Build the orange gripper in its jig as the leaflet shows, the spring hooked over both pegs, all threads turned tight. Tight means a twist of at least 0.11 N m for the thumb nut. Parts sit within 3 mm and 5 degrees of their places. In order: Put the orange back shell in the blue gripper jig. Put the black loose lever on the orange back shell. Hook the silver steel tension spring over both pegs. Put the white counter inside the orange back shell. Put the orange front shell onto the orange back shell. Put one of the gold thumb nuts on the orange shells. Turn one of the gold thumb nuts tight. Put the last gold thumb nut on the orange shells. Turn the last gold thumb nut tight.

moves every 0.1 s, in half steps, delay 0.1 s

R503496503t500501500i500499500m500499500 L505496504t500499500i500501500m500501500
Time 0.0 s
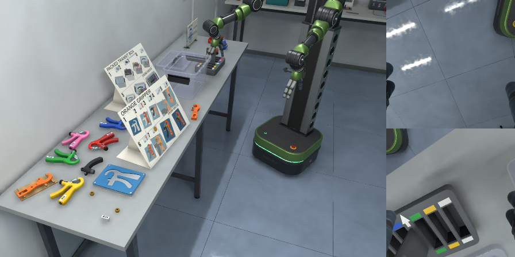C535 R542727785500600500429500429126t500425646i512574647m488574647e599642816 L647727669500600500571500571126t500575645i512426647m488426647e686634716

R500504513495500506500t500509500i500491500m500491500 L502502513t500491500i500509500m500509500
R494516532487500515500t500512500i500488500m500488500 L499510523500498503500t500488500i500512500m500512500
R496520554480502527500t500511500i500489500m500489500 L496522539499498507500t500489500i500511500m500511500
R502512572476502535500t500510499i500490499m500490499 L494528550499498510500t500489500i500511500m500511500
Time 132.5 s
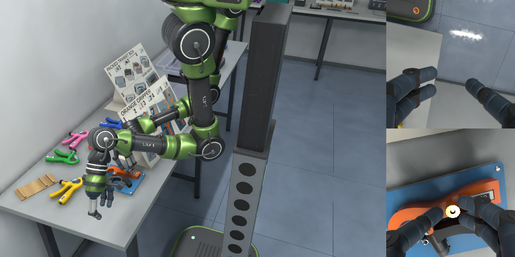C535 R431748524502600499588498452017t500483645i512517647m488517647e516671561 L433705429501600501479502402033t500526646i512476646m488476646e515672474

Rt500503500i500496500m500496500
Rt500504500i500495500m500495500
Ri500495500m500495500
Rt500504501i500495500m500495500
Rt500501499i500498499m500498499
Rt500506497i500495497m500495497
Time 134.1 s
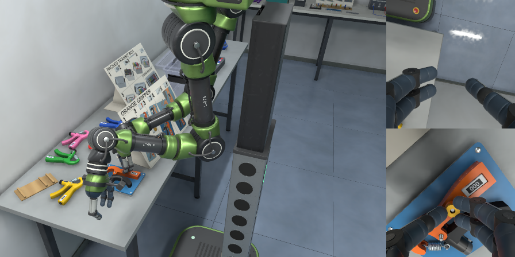C535 R431748525500600498538498408007t500487645i512511646m488511646e505667554 L433705429501600501479502402033t500526646i512476646m488476646e515671474

R505500502501636497500
R505500502501636497500t500505498i500495498m500496498
R506500499499634498500
R506500499499632498500t500508497i500493497m500494498
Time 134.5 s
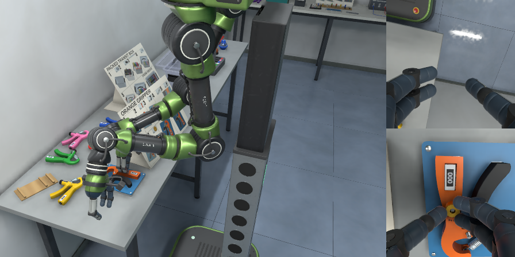C535 R431748525499600498459498409007t500487645i512511646m488511646e494662550 L433705429501600501479502402033t500526646i512476646m488476646e515672474

R506500498499632498500
R504500498499632498500
R504500498499632498500
R504500498499632498500t500504499i500496499m500496499
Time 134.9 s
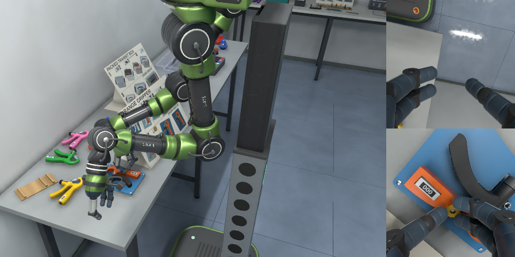C535 R432748524498600500406498466006t500488644i512511646m488511646e489660553 L433705429501600501479502402033t500526646i512476646m488476646e515671474

R503500497497634499500
R501500497498634501500
R501500497498636501500
R502502499498636501500
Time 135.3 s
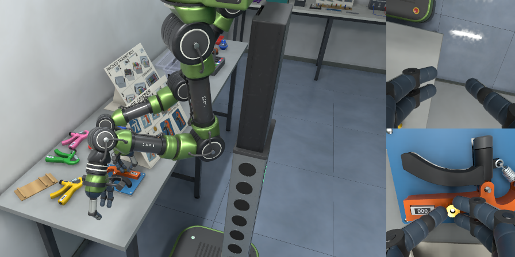C535 R432748524499600502411498545006t500488645i512511646m488511646e495664559 L433705429501600502479502402033t500526646i512476646m488476646e515671474

R500502500496636502500
R500502500497636503500
R499500498497636503500
R500500500499632503500
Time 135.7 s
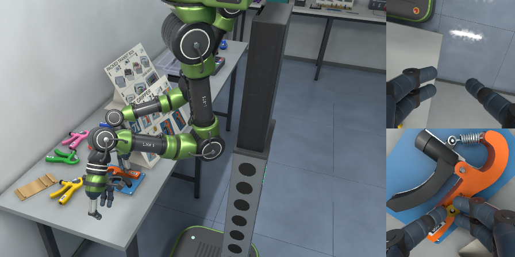C535 R431748523500600503472498596006t500487645i512511646m488511646e507669564 L433705429501600502479502402033t500526646i512476646m488476646e515671474

R498500501499626503500
R498502501499616503500
R498502501500606504500
R501502502500592504500
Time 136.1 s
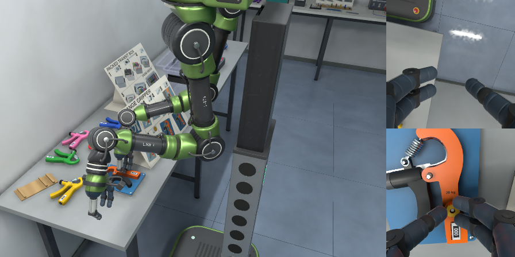C535 R431748523502600502545497589006t500488645i512511646m488511647e517672567 L433705429501600501479502402033t500526646i512476646m488476646e515671474

R501502502502576504500
R501502502501550502500
hold
hold
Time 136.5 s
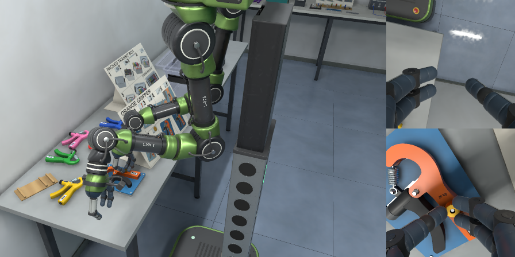C535 R431748524503600501577497563006t500488645i512511646m488511647e520672567 L433705429501600501479502402033t500526646i512476646m488476646e515672474

hold
hold
R503500501501494502500t500502499i500499499m500498499
R502498499499484503500t500501500i500499500m500499500
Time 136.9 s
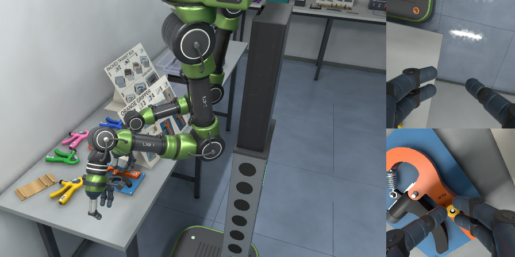C535 R431748524502600501578497563006t500487645i512511646m488511647e520672567 L433705429501600501479502402033t500526646i512476646m488476646e515672474

R502498499499458503500t500498500i500502500m500502500
R502496499499432503500t500497500i500503500m500503500
R504496498499408503500t500496500i500504500m500504500
R504496498498394501500
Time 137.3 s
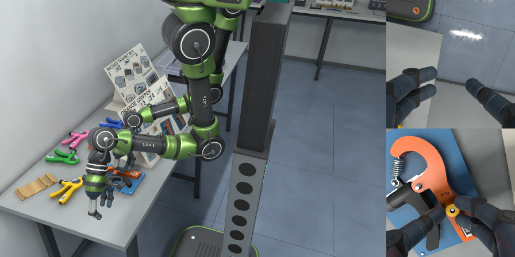C535 R431748524501600502552498585012t500485645i512514647m488513647e518672567 L433705429501600501479502402033t500526646i512476646m488476646e515672474

R504498498498382501500t500499500i500503500m500503500
R503498501500372500500t500499500
R504498500500364500500
R505498502499362498500
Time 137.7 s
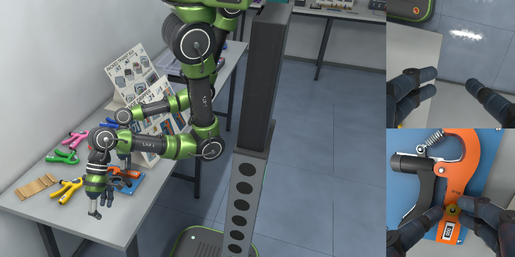C535 R431748523499600502479498598016t500483645i512516647m488516647e508670565 L433705429501600501479502402033t500526646i512476646m488476646e515672474

R505498502499360498500
R503498503501360497500
R503498503502360499500
R504498505502360499500
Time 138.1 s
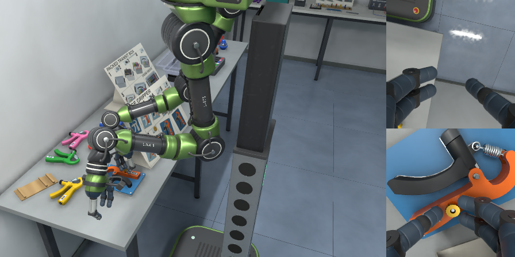C535 R432748524498600500413498549017t500483645i512517647m488516647e495664559 L433705429501600501479502402033t500526646i512476646m488476646e515671474

R504498505502362499500
R502496506502362499500
R501498506502364499500
R501498506503364501500
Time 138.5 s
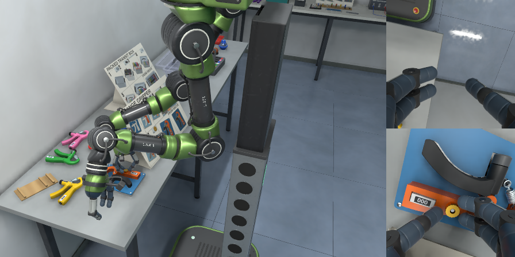C535 R432748524498600498405498468017t500483645i512517647m488516647e490661553 L433705429501600501479502402033t500526646i512476646m488476646e515671474

R500498504503364501500
R499498503503362501500
R499498503503362501500
R499498503503360501500
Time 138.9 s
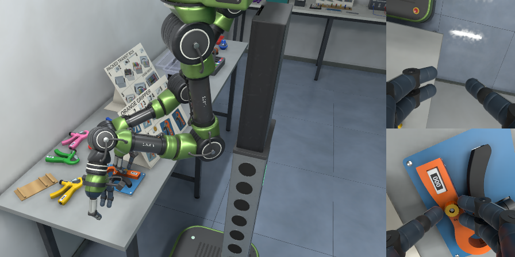C535 R431748525500600497460498408017t500483645i512517647m488516647e495663550 L433705429501600501479502402033t500526646i512476646m488476646e515671474

R499498503502360504500
R499498503502358504500
R498500501500358504500
R498500501499364503500
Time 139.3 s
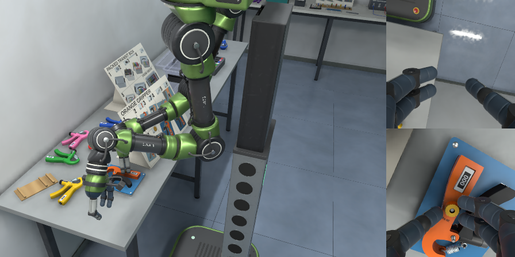C535 R431748525502600498543498410017t500483645i512517647m488516647e507668555 L433705429501600501479502402033t500526646i512476646m488476646e515671474

R499502498499384503500
R499502498499410503500
R501502497499446503500
hold
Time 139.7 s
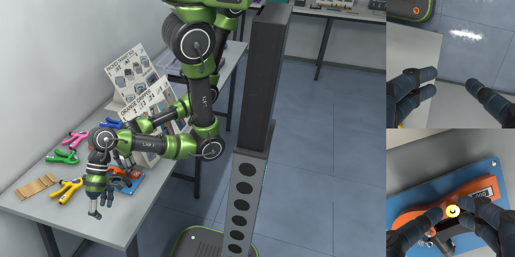C535 R431749524503600500586497449017t500483645i512517647m488516647e515671561 L433705429501600501479502402033t500526646i512476646m488476646e515672474

R503500501
hold
hold
Rt500503500i500496500m500496500
Rt500504500i500495500m500495500
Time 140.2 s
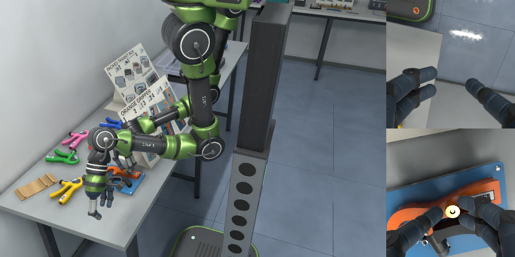C535 R431749524502600499587498451017t500483645i512517647m488516647e515671561 L433705429501600501479502402033t500526646i512476646m488476646e515672474

Rm500495500
Rt500504500i500495500m500495500
Rt500503499i500497499m500496499
Rt500513494i500490495m500489495
Rt500521488i500483491m500483491
Rt500524487i500481491m500481490
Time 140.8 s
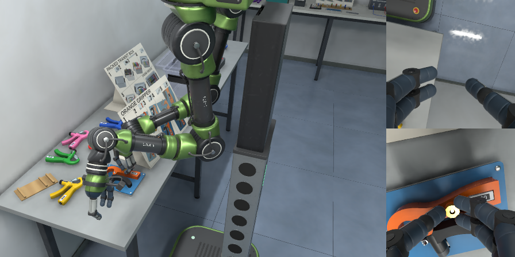C535 R431749524502600499587498451007t500487645i512511646m488511646e515671561 L433705429501600501479502402033t500526646i512476646m488476646e515672474

R503498501500502500500i500483492m500481491
R503500501500514500500t500517491m500482492
R503502501500532500500t500516492i500485493m500483492
R503502503500560500500
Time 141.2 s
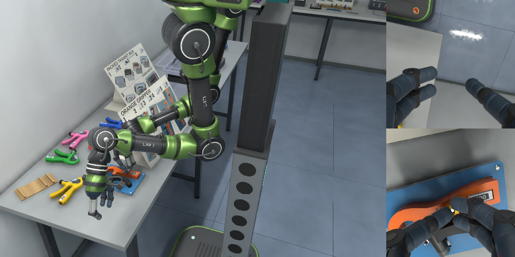C535 R431748524502600499585498447000t500493641i512508645m488509645e515671561 L433705429501600501479502402033t500526646i512476646m488476646e515671474

R505502502500582500500
R505502502500594500500
R505502502500598500500
R505502502500600500500
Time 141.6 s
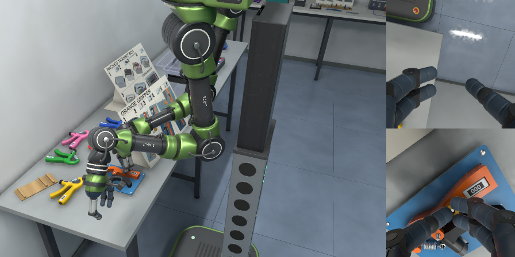C535 R431748525501600498552498414000t500493641i512508645m488509646e508668556 L433705429501600501479502402033t500526646i512476646m488476646e515671474

R505502502500602500500
R505502502500602500500
R504502500499604498500
R504504500499600498500
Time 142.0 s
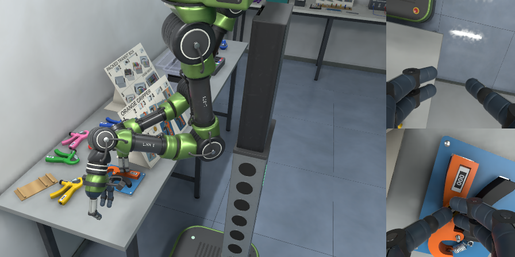C535 R431748525499600498494498400000t500494641i512507645m488511646e499665552 L433705429501600501479502402033t500526646i512476646m488476646e515671474

R504504500499594498500
R504504500499584498500
R502504499499576498500
R502504499500566500500
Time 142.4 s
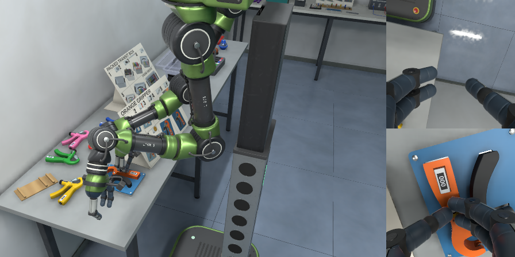C535 R432748525499600498443498418000t500494641i512504644m488512646e493661550 L433705429501600501479502402033t500526646i512476646m488476646e515671474

R502504499500554500500
R501504502500534500500
hold
hold
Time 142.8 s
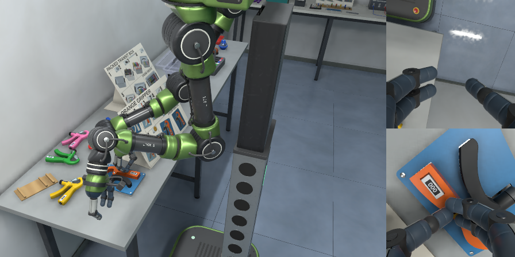C535 R432748524498600499422498437000t500494641i512502644m488512646e490660551 L433705429501600501479502402033t500526646i512476646m488476646e515672474

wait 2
Rt500509496i500497497m500486494
Rt500496502i500507501m500497498
Rt500488504i500515503m500505500
Rt500485505i500517504m500506501
Rt500483505i500518504m500506501
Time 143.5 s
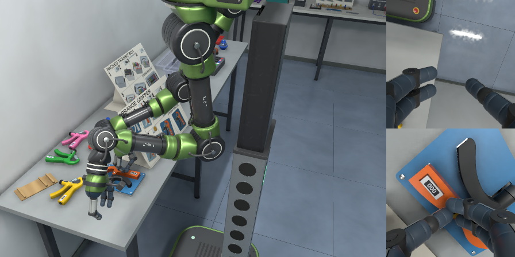C535 R432748524498600499422498438001t500493641i512507644m488514646e490660550 L433705429501600501479502402033t500526646i512476646m488476646e515672474

R503506503500502500500t500484505i500509501
Rt500488503i500502500m500501500
Rt500499501i500498500
Rt500504499i500498500
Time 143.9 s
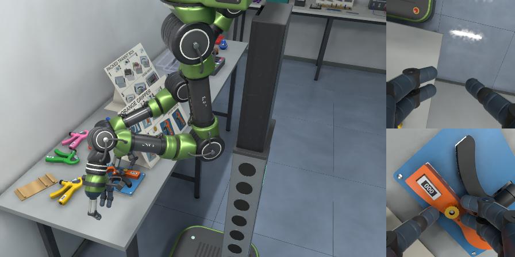C535 R431749524498600499421498438027t500475646i512520647m488519647e490660551 L433705429501600501479502402033t500526646i512476646m488476646e515672474

R504496500
R503494501
R503490501t500502500
R501488502
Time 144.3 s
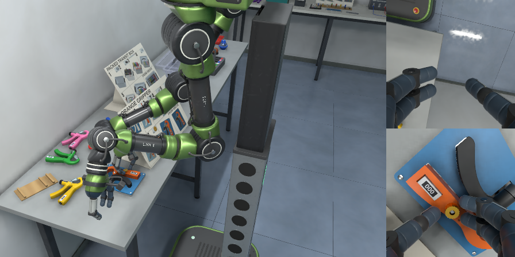C535 R432748524498600499421498438021t500480645i512518647m488518647e491661551 L433705429501600501479502402033t500526646i512476646m488476646e515671474

R501488502
R501488502
R501488502
hold
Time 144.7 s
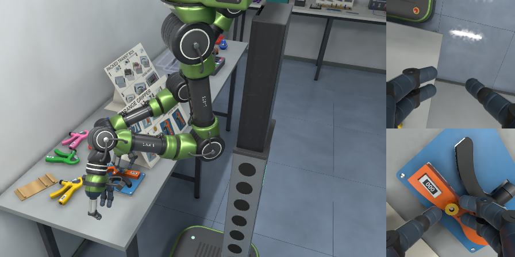C535 R431746524498600499421498438020t500481646i512518647m488518647e491661551 L433705429501600501479502402033t500526646i512476646m488476646e515671474

hold
R503498501
hold
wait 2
R498488496493476514500t500499500i500501500m500501500
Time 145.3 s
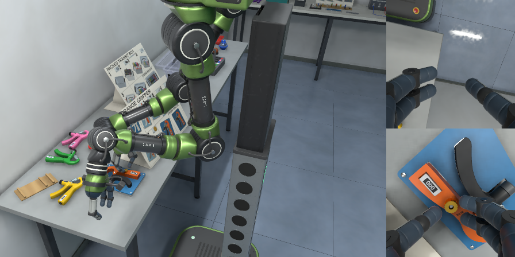C535 R431745524498600499421498438020t500481646i512518647m488518647e491661551 L433705429501600501479502402033t500526646i512476646m488476646e515671474

R492476491489452526500
R487462479489428531500
R487448469496420526500
R488430457503414516500
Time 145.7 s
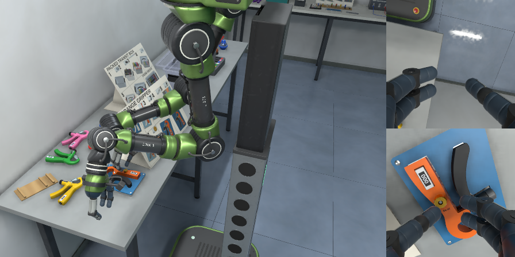C535 R429740521485598490449484415022t500480646i512519647m488519647e501666554 L433705429501600501479502402033t500526646i512476646m488476646e515671474

R491414449509414511500
R496404445512412512500
R501402445513416514500
R505414455510428513500
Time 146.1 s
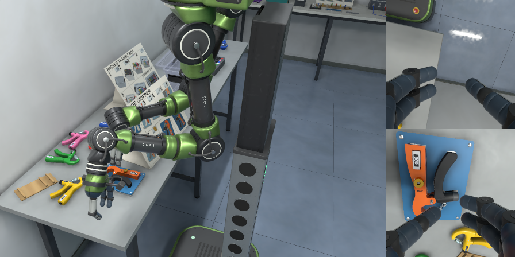C535 R427724511484598488501488401022t500480646i512519647m488519647e506667552 L433705429501600501479502402033t500526646i512476646m488476646e515672474

R503432466508446509500
R503462481504468505500
hold
R501496497
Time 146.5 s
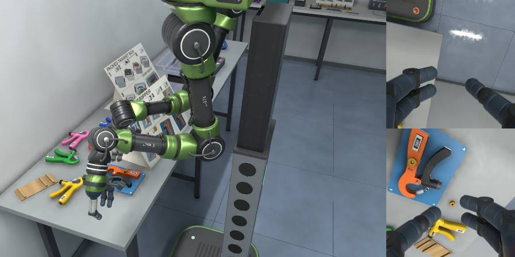C535 R427715507483598487526492404022t500480646i512519647m488519647e508667552 L433705429501600501479502402033t500526646i512476646m488476646e515672474

R503498501
hold
hold
R505508502e500510500 L503508503e500510500
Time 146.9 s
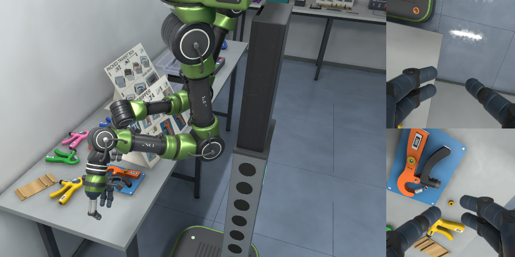C535 R427715507483598487526491404022t500480646i512519647m488519647e508668552 L433705429501600501479502402033t500526646i512476646m488476646e515672474

R503524501e500526500 L503524501e500526500
R503544501e500542500 L503544501e500542500
R501558502e500550500 L503556501e503550501
R503560501e501552502 L503560501e503552501
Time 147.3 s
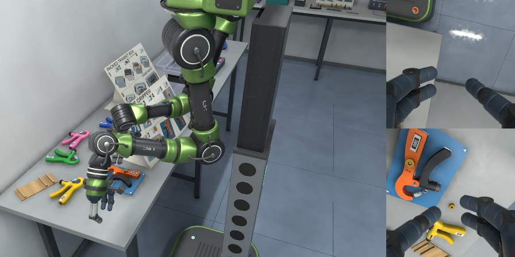C535 R427722507483598487526491404022t500480646i512519647m488519647e508673552 L433712429501600501479502402033t500526646i512476646m488476646e515677474

R503558501e501552502 L503556501e503552501
R503552501e500552500 L503552501e500552500
R503546501e500552500 L503546503e500552500
R503532501e500548500 L503532503e497548499
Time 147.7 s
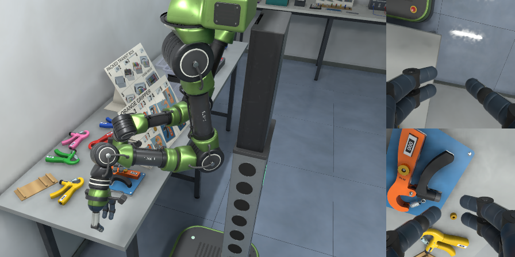C535 R427732507483598487526491404022t500480646i512519647m488519647e508683552 L433722429501600501479502402033t500526646i512476646m488476646e515686474

L503516501
hold
hold
hold
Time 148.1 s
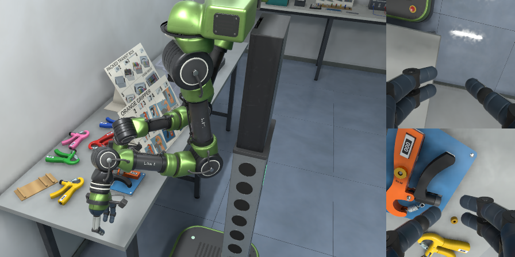C535 R427734507483598487526491404022t500480646i512519647m488519647e508686552 L433724429501600501479502402033t500526646i512476646m488476646e515690474

hold
hold
R485508496504482498500
R464516487507460497500
R441522479510438493500
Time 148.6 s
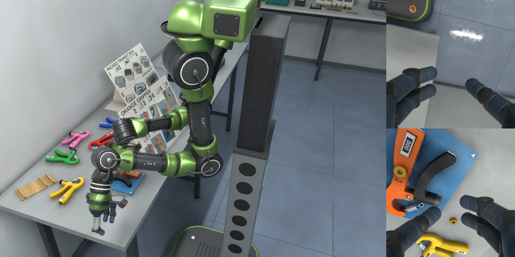C535 R425735506486598487535493406022t500480646i512519647m488519647e506685551 L433724429501600501479502402033t500526646i512476646m488476646e515690474

R429526476514424492500 L503498501
R426530475516416491500
R426534475516412491500
R429538476512410493500
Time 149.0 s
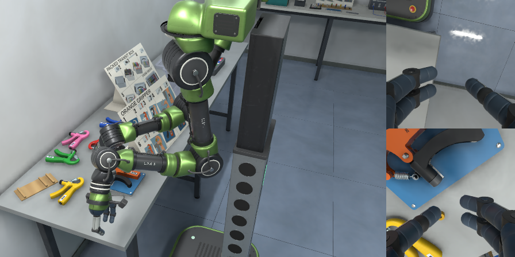C535 R412741501497600492574497433022t500480646i512519647m488519647e496680545 L433724429501600501479502402033t500526646i512476646m488476646e515690474

R434542478511412495500
R442544481508420499500
R454538485507434501500
R470524491503458501500
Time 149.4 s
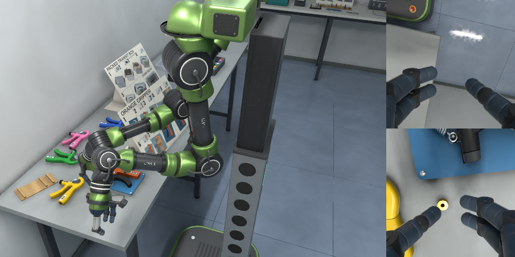C535 R401749498503600499597497476022t500480646i512519647m488519647e487674541 L433724429501600501479502402033t500526646i512476646m488476646e515690474

hold
R498502501499494503500
hold
hold
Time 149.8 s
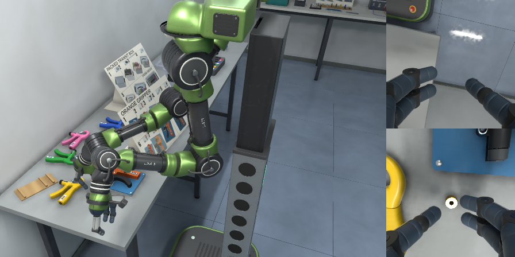C535 R399750497502600500599498484022t500480646i512519647m488519647e486673541 L433724429501600501479502402033t500526646i512476646m488476646e515690474

R495486509
R484470518
R467444534
R453424548
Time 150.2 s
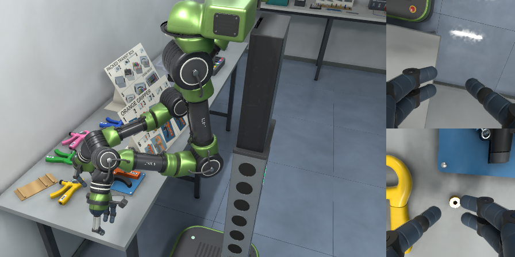C535 R397746500502600500599498484022t500480646i512519647m488519647e485673542 L433724429501600502479502402033t500526646i512476646m488476646e515690474

R446410558
R447410560
R456424549
R467444536
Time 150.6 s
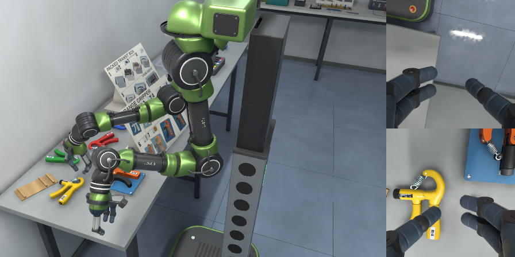C535 R387731509502600499599498484022t500480646i512519647m488519647e481672546 L433724429501600501479502402033t500526646i512476646m488476646e515690474

R483468520
R495484509
hold
hold
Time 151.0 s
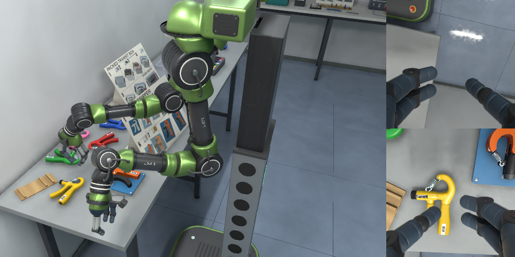C535 R385727512502600499599498484022t500480646i512519647m488519647e479671547 L433724429501600501479502402033t500526646i512476646m488476646e515690474

hold
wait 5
R503502501 L503502501
R503516501e496516500 L503516501e497518499
R503534501e496534500 L503534501e498536501
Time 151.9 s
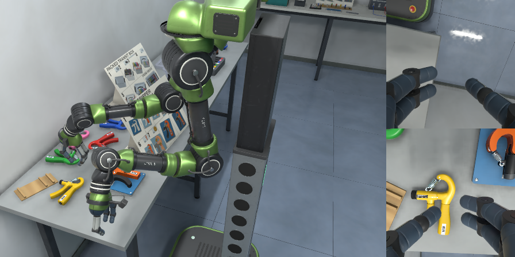C535 R385728512502600499599498484022t500480646i512519647m488519647e479671547 L433725429501600501479502402033t500526646i512476646m488476646e515691474

R503550501e497548499 L503550501e500550500
R501554502e497550499 L503554501e500552500
R501548502e497550499 L503550501e500552500
R503534501e498542501 L503536501e497544499
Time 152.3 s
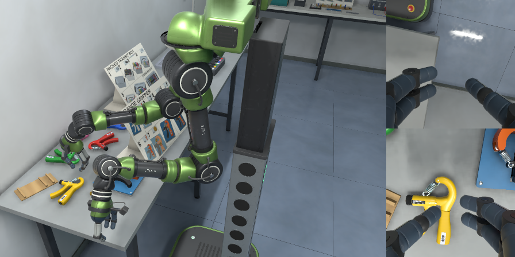C535 R384737512502600500599498484022t500480646i512519647m488519647e479680547 L433734429501600501479502402033t500526646i512476646m488476646e515699474

hold
hold
hold
hold
hold
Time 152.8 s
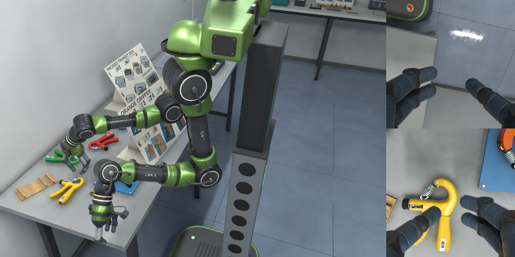C535 R385739512502600499599498484022t500480646i512519647m488519647e479683547 L433737429501600501479502402033t500526646i512476646m488476646e515703474

R496510506
R492522512
R484538520499500498500
R482548525
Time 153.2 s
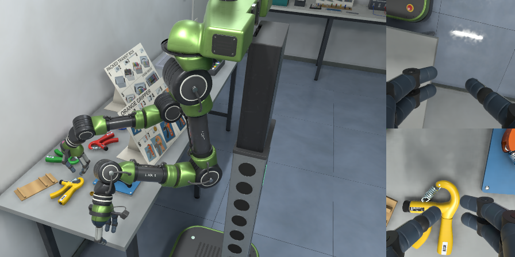C535 R383743513502600499599498484022t500480646i512519647m488519647e478682547 L433737429501600501479502402033t500526646i512476646m488476646e515703474

R482546525
R486536519
R492520512
hold
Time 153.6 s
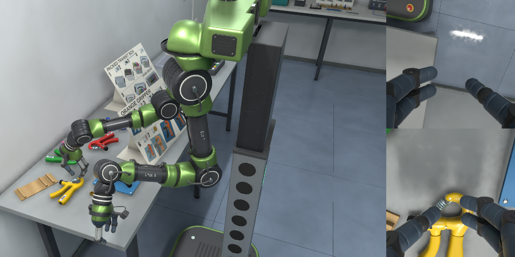C535 R380750516503600499599497484022t500480646i512519647m488519647e474680548 L433737429501600501479502402033t500526646i512476646m488476646e515703474

hold
hold
R507478497501502502500
R515460489501506502500
R540450461500520500500
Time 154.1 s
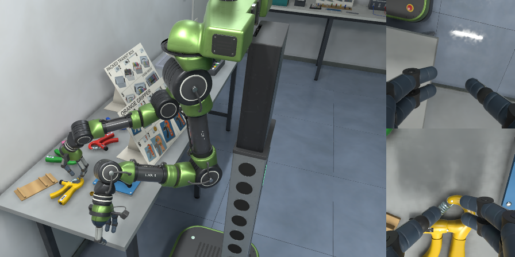C535 R380748516503600499599497484022t500480646i512519647m488519647e476681547 L433737429501600501479502402033t500526646i512476646m488476646e515703474

R566456435499534498500
R584488416499542498500
R586524416502542499500 L503498501
R571544433502534499500
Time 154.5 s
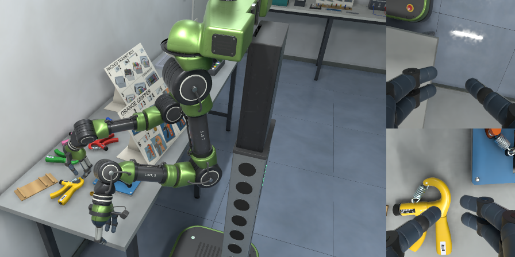C535 R391743505503600498594497465022t500480646i512519647m488519647e482683542 L433737429501600501479502402033t500526646i512476646m488476646e515703474

R549542453500524500500
R527526477500514500500
hold
hold
